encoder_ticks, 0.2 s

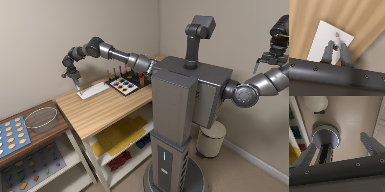R joints -31 140 54 119 -75 40 160, 427 -310 272, 0 0 -100, 0 -100 0, 110. L joints 46 127 -118 54 -39 56 43, -172 841 117, 1 1 -100, -8 100 1, 19. Torso joints 686. Base. Camera -635 -289 754, 60 54 -59, 63 -77 -7
1692,3644,2664,3397,1190,2504,3867,110,2566,3487,703,2662,1603,2685,2536,19,686,0,0,2048

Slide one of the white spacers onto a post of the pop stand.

1692,3644,2664,3397,1190,2504,3867,110,2575,3485,699,2663,1604,2677,2537,13,686,0,0,2048
